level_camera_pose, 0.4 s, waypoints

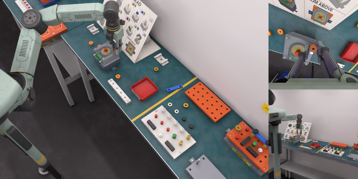R -124 1023 947, 0 100 -1, 83 0 -55, 23. Base. Camera 1144, -2 83 56, 100 3 0
R469756487500600499583500445023 B500500500

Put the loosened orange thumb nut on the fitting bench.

R469755487500600500596500529014
